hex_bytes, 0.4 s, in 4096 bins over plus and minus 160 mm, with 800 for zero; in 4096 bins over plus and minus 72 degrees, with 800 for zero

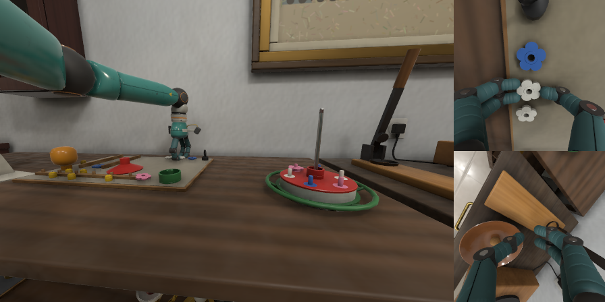R 520 -14 294, -13 92 38, -53 -39 75, 15, tips 0 -17 145, 12 16 147, -12 16 147. L -184 137 587, -2 100 0, -13 0 -99, 28, tips 0 24 129, 12 -21 130, -12 -21 130. Base. Head 31 10. Camera 146, 0 17 99, 100 0 0

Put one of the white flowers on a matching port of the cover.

800800800800800800E0F80080080080080080080080080081D805769800800800CEF800800800800800800800800800800800800800800
